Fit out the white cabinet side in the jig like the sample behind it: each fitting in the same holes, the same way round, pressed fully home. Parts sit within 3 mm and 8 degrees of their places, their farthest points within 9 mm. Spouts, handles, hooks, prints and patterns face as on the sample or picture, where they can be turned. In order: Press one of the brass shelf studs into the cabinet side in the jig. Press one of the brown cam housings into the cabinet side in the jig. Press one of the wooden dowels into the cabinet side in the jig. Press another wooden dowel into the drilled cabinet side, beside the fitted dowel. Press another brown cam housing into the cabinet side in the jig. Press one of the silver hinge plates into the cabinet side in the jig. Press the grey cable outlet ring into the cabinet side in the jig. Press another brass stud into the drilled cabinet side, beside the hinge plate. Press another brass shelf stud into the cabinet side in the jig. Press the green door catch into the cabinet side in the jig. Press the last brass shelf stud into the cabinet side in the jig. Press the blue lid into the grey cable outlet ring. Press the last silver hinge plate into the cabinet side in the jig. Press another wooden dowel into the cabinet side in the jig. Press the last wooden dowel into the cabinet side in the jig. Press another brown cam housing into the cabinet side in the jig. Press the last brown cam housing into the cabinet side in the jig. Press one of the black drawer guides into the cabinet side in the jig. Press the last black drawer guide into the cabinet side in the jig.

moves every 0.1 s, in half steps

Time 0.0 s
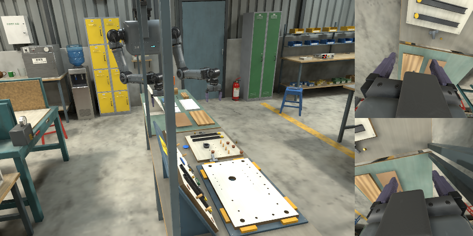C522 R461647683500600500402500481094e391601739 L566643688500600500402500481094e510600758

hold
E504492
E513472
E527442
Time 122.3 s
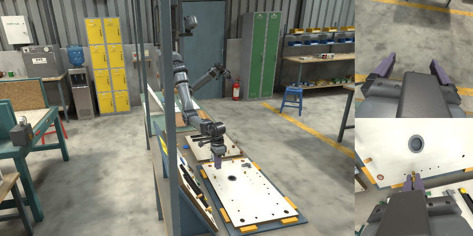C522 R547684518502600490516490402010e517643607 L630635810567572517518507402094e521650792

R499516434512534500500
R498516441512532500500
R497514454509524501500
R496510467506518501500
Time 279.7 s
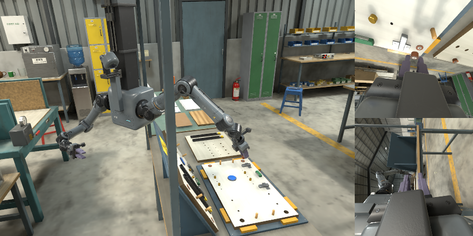C522 R340694584580500440487598484024e303690701 L594687552539589524464491593022e509579562

L484500419495534510500
L483500420494534508500
L483500420494534508500e491502487
L484502422496536507500
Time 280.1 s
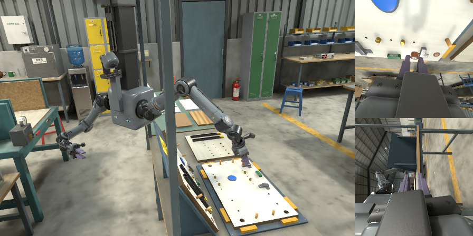C522 R340694584580500440487598484024e303690701 L591687536537592512486492599022e508579560

L483502420494536505500
L481502422494536505500
L481502422496536504500
L481502422494534503500
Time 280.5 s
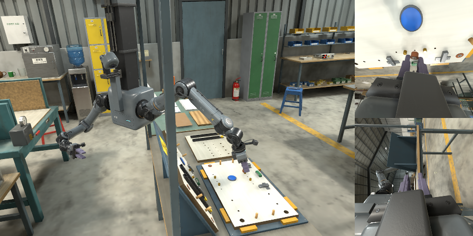C522 R340694584580500440487598484024e303690701 L587687518534594499514496599022e507581557

L480502423493534501500
L480502426493536501500
L480502423493536501500
L477502423493536501500
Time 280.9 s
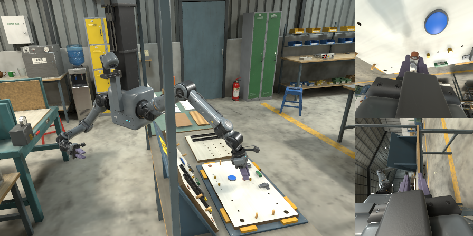C522 R340694585580500440487598484024e303690701 L582688499531594484543501590022e508584555

L478502424493536498500
L478502424492534497500
L476504424490534495500
L477504426490534495500
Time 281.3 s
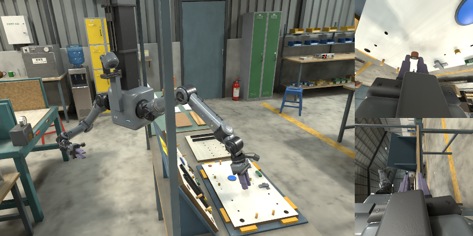C522 R340694584580500440487598484024e303690701 L577688484527592473563504577022e508588552

L476504427490534495500
L476504427489534494500
L474504426490534493500
L474504426489534491500
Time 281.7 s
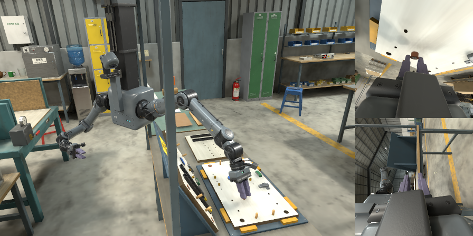C522 R340694584580500440487598484024e303690701 L571689466521588459583506555022e509594548

L473506427488534493500e499536479
L474506428488532490500
L474508428488532490500
L474508431488530490500
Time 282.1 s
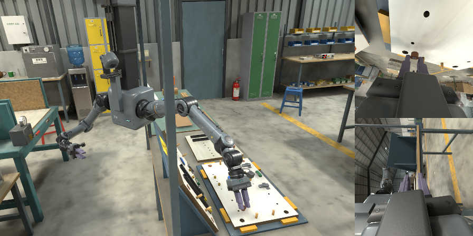C522 R340694584580500440487598484024e303690701 L565691450516583446595503532022e509603543

L479506448489524491500
L486502464492516494500
L494502481
L497500494500502500500
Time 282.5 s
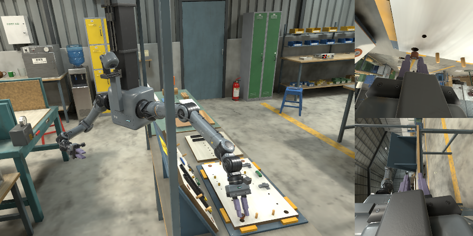C522 R340694584580500440487598484024e303690701 L562691441512579440598500519022e509609542

L500500500
hold
hold
hold
L499506499
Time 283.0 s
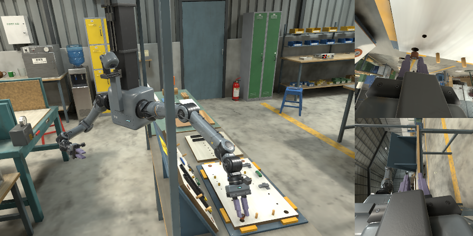C522 R340694584580500440487598484024e303690701 L562692441512579440598500519022e509610542

L500510497497502500500
L500512497
L501510499
L500508500
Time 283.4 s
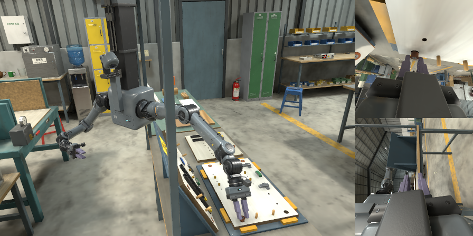C522 R340694585580500440487598484024e303690701 L562694441511578439598500518022e510612542

L500508500
L500510500
L500512500
hold
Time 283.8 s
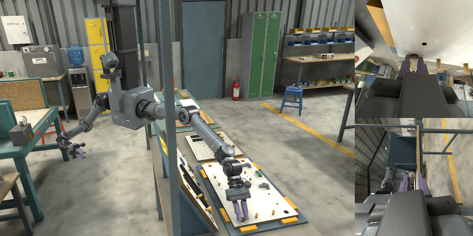C522 R340694584580500440487598484024e303690701 L562696441511578439598500518022e510613541

hold
hold
hold
L500500500500500500510
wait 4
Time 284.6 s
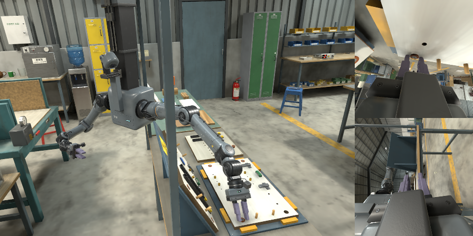C522 R340694584580500440487598484024e303690701 L562696440511578439598500518024e510613541

hold
hold
L500492500
L501482499500500500469
hold
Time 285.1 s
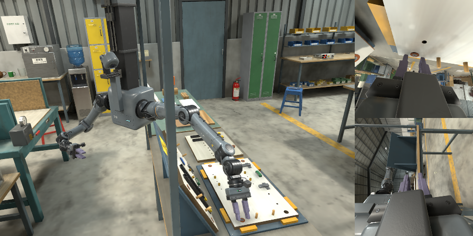C522 R340694585580500440487598484024e303690701 L562694440511578439598500518032e510612542

L500494500
hold
hold
hold
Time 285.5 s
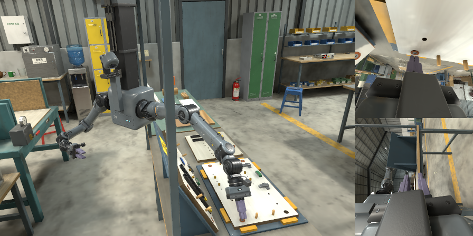C522 R340694584580500440487598484024e303690701 L562694440511578439598500518000e510612542

L500502500
L500512500503500500500
L498526504
L498534513504500502500
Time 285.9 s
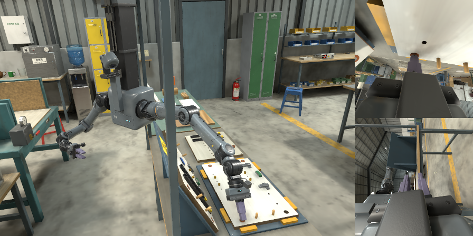C522 R340694584580500440487598484024e303690701 L562696441511579440598500518000e510613541

L497544520506498503500
L495560527508498503500
L495574535511498503500
L495576535
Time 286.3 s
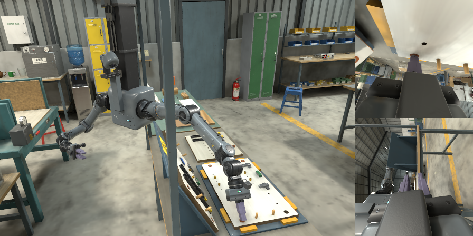C522 R341694583580500440488598484024e303690701 L562696441511579440598500518000e510612541

L495574535
L495558527507498502500
L497542517504498502500
L498538516
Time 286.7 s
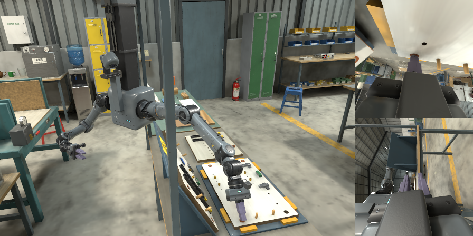C522 R341694584580500440488598484024e303690701 L562696441511579440598500518000e510613541

L498538516504500502500
hold
hold
L500516508503498500500
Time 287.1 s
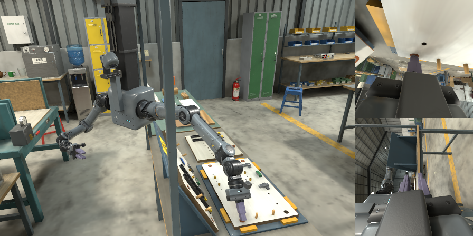C522 R341694584580500440488598484024e303690701 L562696441511579440598500518000e511613542

L500496506500498497539
L509472522499494496500
L524454543499486493500
L542462568499474487500e473416509
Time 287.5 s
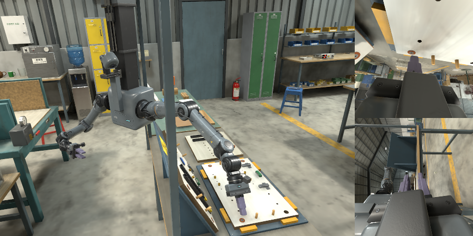C522 R340694585580501440487598484024e303690701 L563692444515578440598498522000e509605543

L551484589499468484500
L550498601500466486500
L549500605500466486500
L546496605499466484500
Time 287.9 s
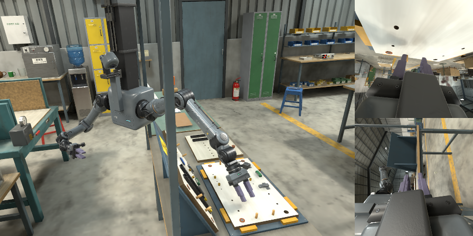C522 R340694585580500440487598484024e303690701 L575689467540575447587487547039e504590546

L545496606498466486500e480464508
L542498606496468487500
L538498607496470487500
L535498607495470489500
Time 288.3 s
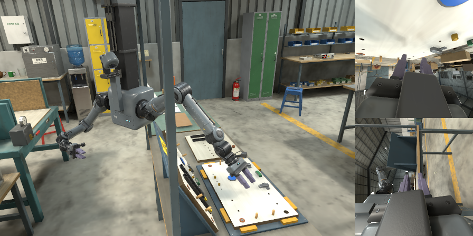C522 R340694584580500440487598484024e303690701 L583688488557569455574482565039e501583548

L532498607495470489500
L528498608493472490500e497490508
L526498610493474490500e498492507
L523500610493476490500e504494507
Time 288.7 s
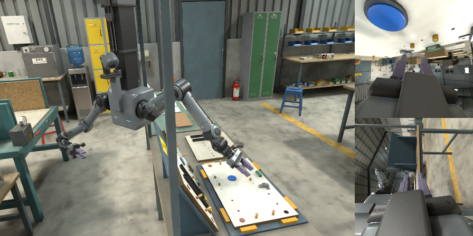C522 R340694584580500440488598484024e303691701 L591687515572561467554480582039e500580551

L520500610492476491500e508496509
L518500612490476493500e508498509
L513500614493478493500
L509500612492480494500
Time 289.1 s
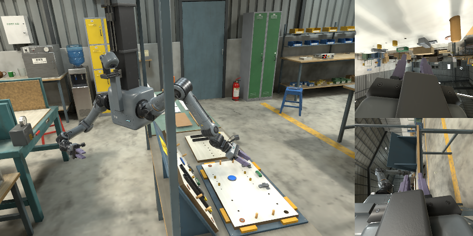C522 R340694584580500440487598484024e303690701 L594687540581554477538483591039e502580553

L508502611492482494500
L505502611492482494500
L502500610490482495500
L499502610492484497500
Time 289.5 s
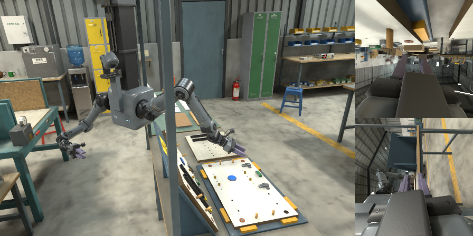C522 R340694584580500440487598484024e303690701 L595687564586549485524488596039e506582555

L496504610492486497500
L494502610490488498500
L492502612492488500500
L489504609492490500500
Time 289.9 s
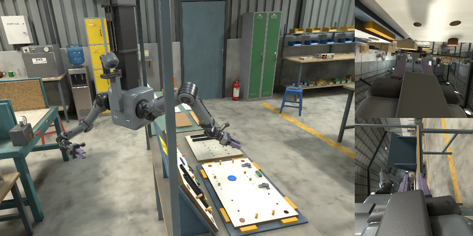C522 R340694584580500440487598484024e303690701 L594687589587547490514495599039e511588555

L487506603492492500500
L490510578494494500500e529572487
L494514547497496500500e517562486
L497512520e507532493
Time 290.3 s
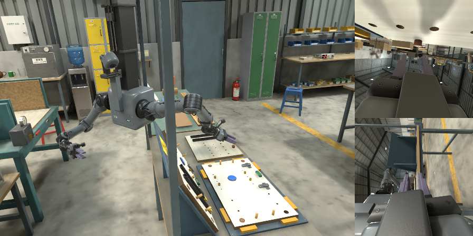C522 R340694585580501440487598484024e303690701 L592689605588547492510499600039e517603553

hold
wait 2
L500500500
hold
hold
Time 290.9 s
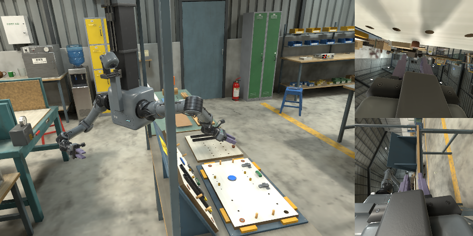C522 R340694584580500440487598484024e303690701 L592690607588547492509499600039e518604552

L500514497499500501500e499508496
L502526496e502520493
L500530497e506522497
L499528499
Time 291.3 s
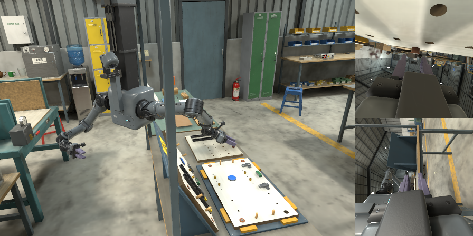C522 R340694584580500440487598484024e303690701 L592694606588547492509500600039e519607552

L500518500
hold
L500500500
L500500500500498500461
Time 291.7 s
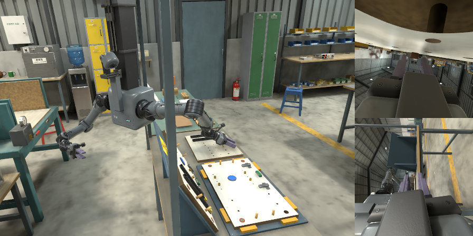C522 R340694584580500440487598484024e303690701 L592697606588547492509500600039e519608552

hold
hold
hold
hold
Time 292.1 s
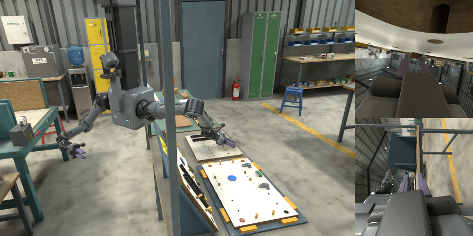C522 R340694584580500440487598484024e303690701 L592697606588547493508500600023e519608552

hold
hold
hold
L499484493
L502468479501502499500
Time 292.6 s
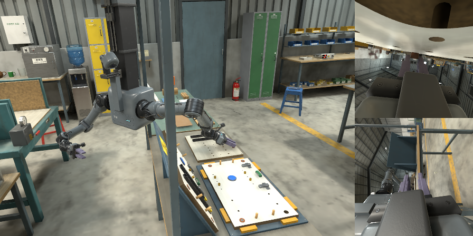C522 R340694585580500440487598484024e303690701 L592696606588547493508500600022e518607552

L507470446509506495500
L513480417514508492500
L513484403517508492500
L513484397517510492500
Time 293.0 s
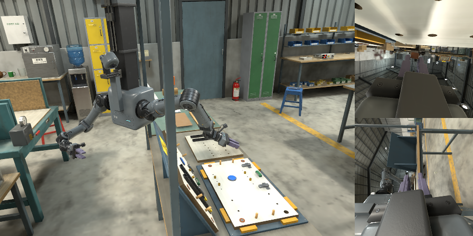C522 R340694584580500440487598484024e303690701 L594690590589544492514490599022e512593552

L513484397516510491500
L516486397516510491500
L515486399516510493500
L513486397514510495500
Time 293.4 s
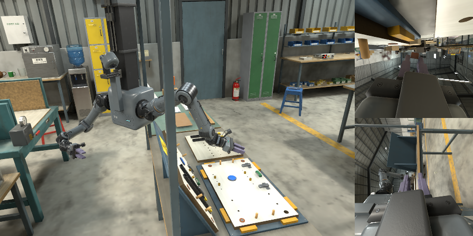C522 R340694584580500440487598484024e303690701 L597687567591540490520478595022e509586553

L513486397514510495500
L515488399514510495500
L515488399513510496500
L513488397511510498500
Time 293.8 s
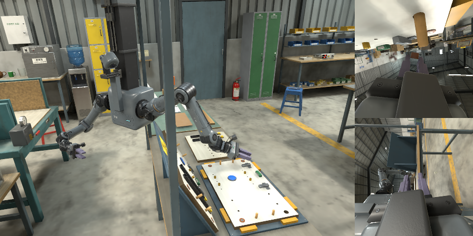C522 R340694584580500440487598484024e303690701 L600684544592538488526467591022e507586552

L513488397510510499500
L515488396510512499500
L515488396508512500500
L515488396507512502500
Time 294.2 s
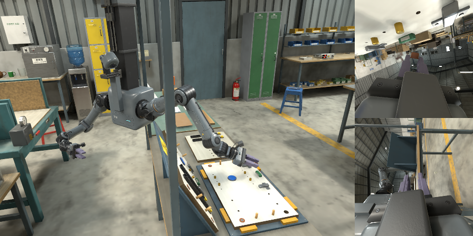C522 R340694584580500440487598484024e303690701 L604682521591538483533460585022e506588550

L513486397504512502500
L515486399503512503500
L516486397503514506500
L515486396500514508500
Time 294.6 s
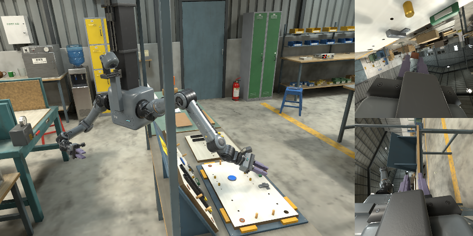C522 R340694584580500440487598484024e303690701 L607679498588541476542458581022e507593547

L515486396495514510500
L516486397493516510500
L516484397487518512500
L515484401482518516500
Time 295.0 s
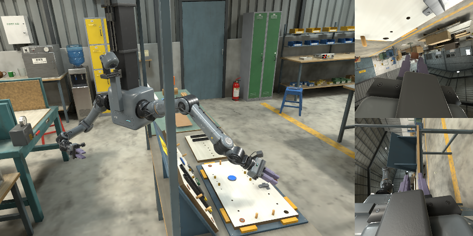C522 R340694584580500440487598484024e303690701 L610675475581547464554466577022e511601546

L514484407478518518500
L514484416474518519500
L512486431473516517500
L509490445474514516500
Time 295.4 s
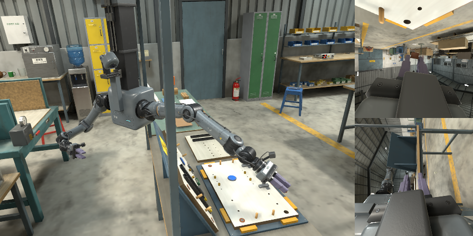C522 R340694584580500440487598484024e303690701 L614672457568549446567488574022e516614547

L503502462480510511500
L503514480487504507500
L503512492
hold
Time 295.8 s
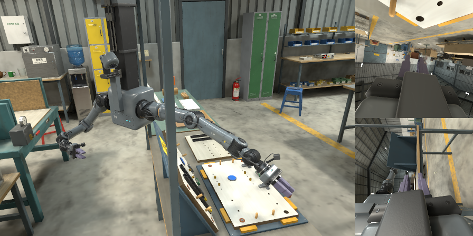C522 R340694585580501440487598484024e303690701 L614673451563547438570499571022e519624548

hold
L500502500
R500510500e500510500 L500510500e499508499
R500526500e500526500 L499526501e499522499
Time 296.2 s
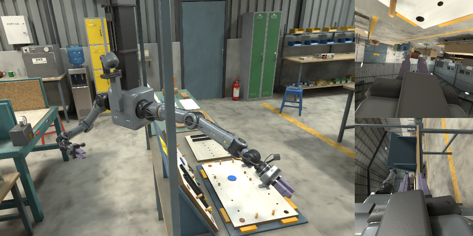C522 R340695584580500440487598484024e303691701 L614674451563547438570499571022e518624548

R500540500e500538500 L500540500e500538500
R500548500e500542500 L500548500e500550500
R500550500e500544500 L501552501e501550501
R500546500e500544500 L500546500e500548500
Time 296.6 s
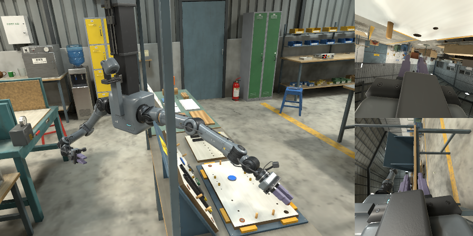C522 R340705584580500440488598484024e303700701 L614684452563547438570499571022e519634548

R500540500e500542500 L500538500e500542500
R500530500e500540500 L500528500e499532499
Re500524500 L500514500
R500502500
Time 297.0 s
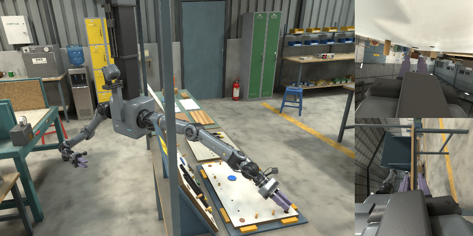C522 R340712585580500440488598484024e303708701 L614691452563547438570499571022e518641548

hold
L500502500
hold
hold
hold
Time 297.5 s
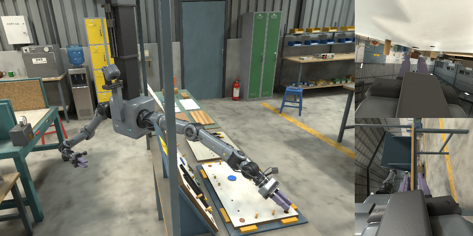C522 R340712584580500440487598484024e303708701 L614690452563547438570499571022e518641548

hold
hold
L500506497
L500510497
hold
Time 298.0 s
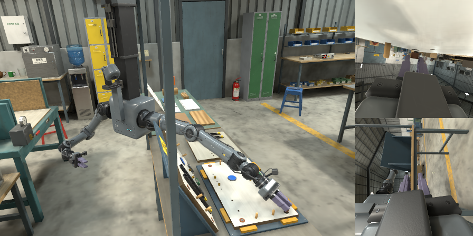C522 R340712584580500440487598484024e303708701 L614692451563547438570499571022e518643548

hold
hold
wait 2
L500502497
L500506497
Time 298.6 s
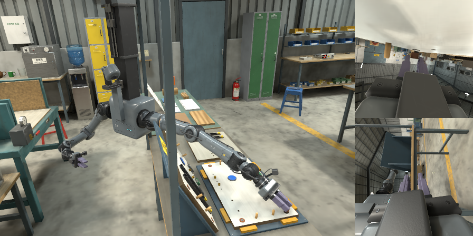C522 R340712584580500440487598484024e303708701 L614692451563547438570499571022e518644547

L500508500499500501500
L500508500
L500508500
L500508500
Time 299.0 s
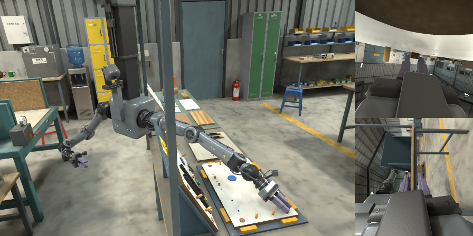C522 R340712585580500440487598484024e303708701 L614694451563547438570500571022e519645548

L499510499
L500510500
L500506500
hold
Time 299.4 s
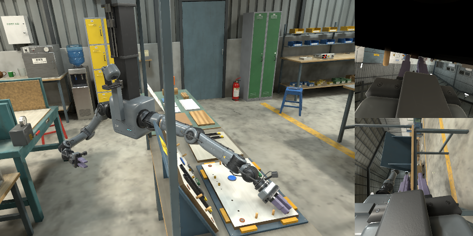C522 R340712585580500440487598484024e303708701 L614695451563547438570500571022e519647548

hold
hold
hold
hold
L500500500500500500510
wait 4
